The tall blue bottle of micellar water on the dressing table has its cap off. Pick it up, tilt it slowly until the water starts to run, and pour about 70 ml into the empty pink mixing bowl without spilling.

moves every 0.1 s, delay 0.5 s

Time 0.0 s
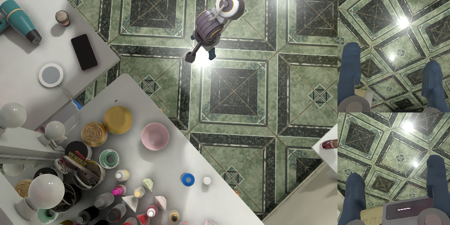C581 R481765419500600500436500577072e484714482 L529776347500600500436500577072e534716406

hold
B504501500
B514505500
B528510500
B541514500
B551517500
B556518500
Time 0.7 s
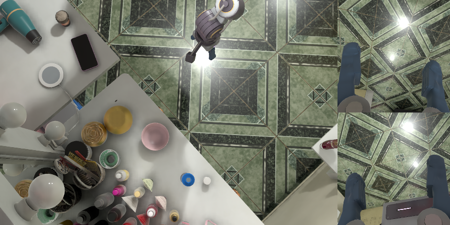C581 R481765419500600500436500577072e484714482 L529776347500600500436500577072e534716406

B556518500
B552517500
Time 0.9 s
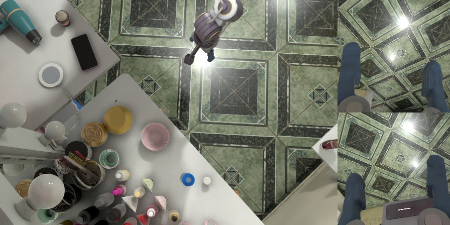C581 R479766417500600500436500577072e483714480 L528777345500600500436500577072e533716404

B544515500
B533512500
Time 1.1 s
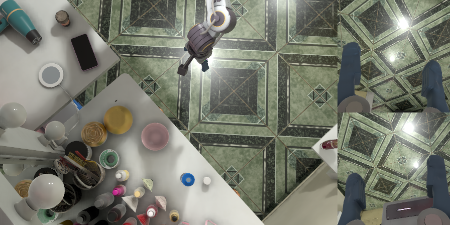C581 R473765407500600500436500577072e478714473 L522776335500600500436500577072e528716397

B520507500
hold
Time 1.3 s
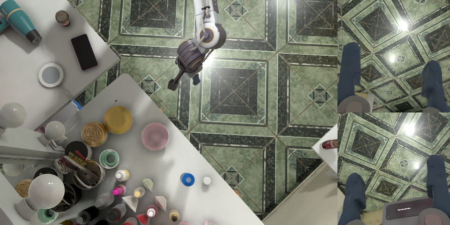C581 R466765396500600500436500577072e471714462 L515776324500600500436500577072e521716386

hold
hold
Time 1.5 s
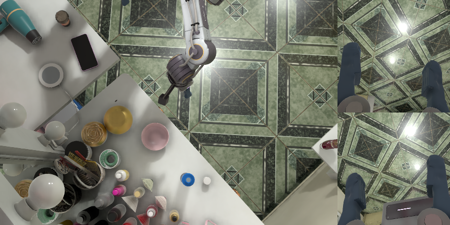C581 R460765386500600500436500577072e465714452 L508776314500600500436500577072e515716375

hold
hold
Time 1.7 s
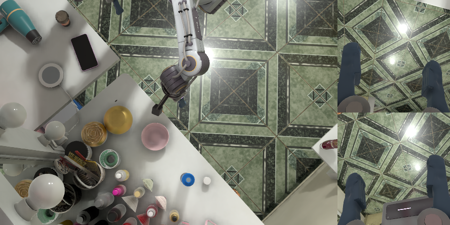C581 R456765380500600500436500577072e461714444 L505776308500600500436500577072e511716368

hold
hold
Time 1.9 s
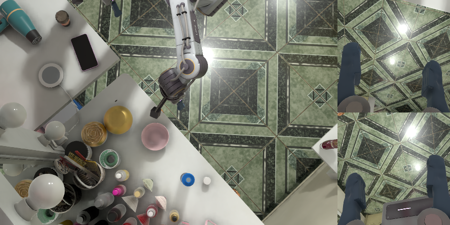C581 R455765379500600500436500577072e459714442 L504776307500600500436500577072e509716366

L503504495498499502500
L507509490495498504500
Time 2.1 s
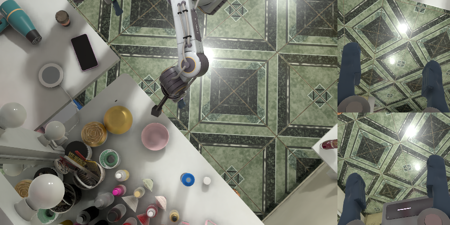C581 R456765380500600500436500577072e460714443 L505776308500600500436500577072e510716367

L512517481491497508500
L517523474487496510500
